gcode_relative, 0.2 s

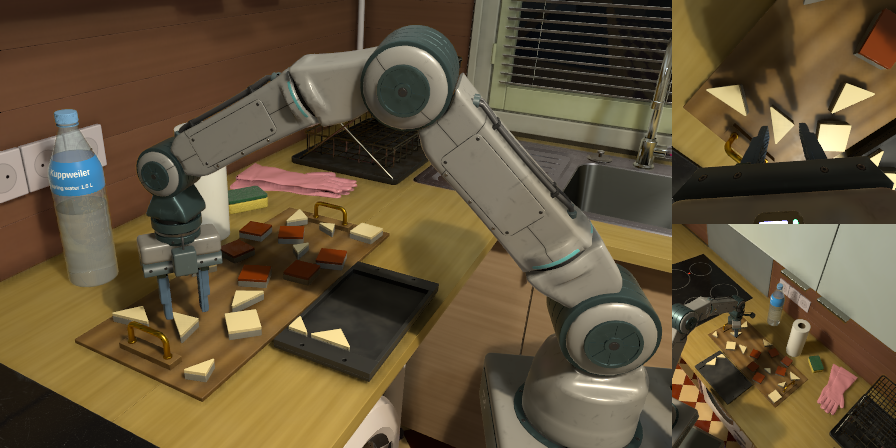R 630 -72 51, 0 0 -100, -86 -51 0, 42. Base. Camera 320 667 559, 10 -90 -43, -99 -12 2

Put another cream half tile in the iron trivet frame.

G91 G1 X0.8 Y0.4 Z0.6 A0.3 B0.3 C0.3 S42.4
